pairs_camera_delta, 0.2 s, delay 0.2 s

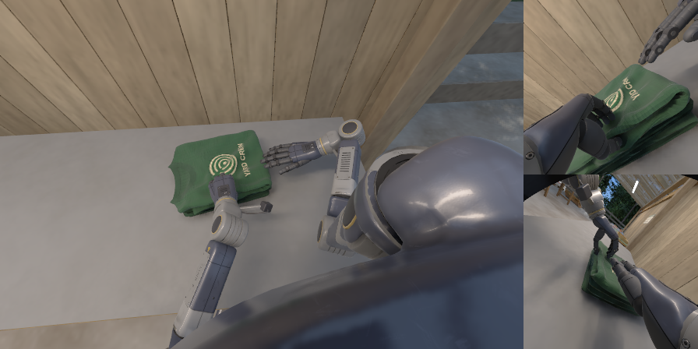R 96 -14 707, -34 51 79, -94 -11 -34, 29, tips 56 104 74, 27 144 97, 5 153 102, -18 144 97, -40 123 85. L -109 52 671, -10 19 98, 25 95 -16, 34, tips 15 -22 124, 21 -71 125, 4 -71 126, -12 -69 121, -28 -72 110. Base. Head -28 58. Camera 688, 0 -53 -85

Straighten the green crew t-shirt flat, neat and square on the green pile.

R: position x=+0 y=+0 z=+0 grip=-1 thumb thumb_x=+0 thumb_y=+0 thumb_z=+0 index index_x=+0 index_y=-1 index_z=+0 middle middle_x=+0 middle_y=+0 middle_z=+0 ring ring_x=+0 ring_y=+0 ring_z=+0 little little_x=+0 little_y=+0 little_z=+0 | L: position x=+2 y=+2 z=-5 rotation rx=+0.0 ry=+0.1 rz=+0.0 grip=-1 thumb thumb_x=+0 thumb_y=+0 thumb_z=+0 index index_x=+0 index_y=+0 index_z=+0 middle middle_x=+0 middle_y=+0 middle_z=+0 ring ring_x=+0 ring_y=-2 ring_z=+0 little little_x=+0 little_y=-1 little_z=+0 | base forward=+0 left=+0 turn_left=+0.0 | head pan=+0.1 tilt=+0.0
